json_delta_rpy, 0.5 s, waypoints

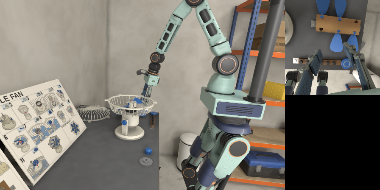R 437 -124 130, 22 -12 -97, 35 -92 19, 60. Base. Camera 369 941 449, 7 -96 -26, -99 -10 7

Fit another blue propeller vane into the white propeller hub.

{"arm": {"position": {"x": 7.1, "y": -23.5, "z": -51.2}, "rotation": {"roll": -2.6, "pitch": -3.2, "yaw": -7.9}}, "base": {"forward": -0.1, "left": 0.1, "turn_left": 0.0}}
